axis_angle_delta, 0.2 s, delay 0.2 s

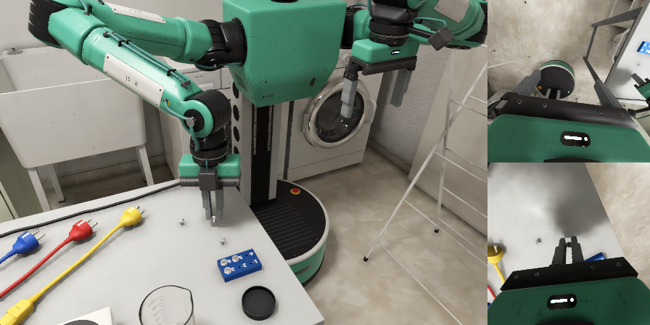R 531 -408 33, 14 -3 -99, 45 89 4, 11. L 570 -92 227, 0 0 -100, 0 -100 0, 110. Camera 1022 -559 507, -75 33 -57, 40 92 0

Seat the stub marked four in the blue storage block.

right position: 2.1 0.5 1.5; rotation: 0.55 0.09 -0.83 24.8; gripper: 0.0
left position: 0.0 0.0 0.0; rotation: -0.87 -0.49 0.02 0.1
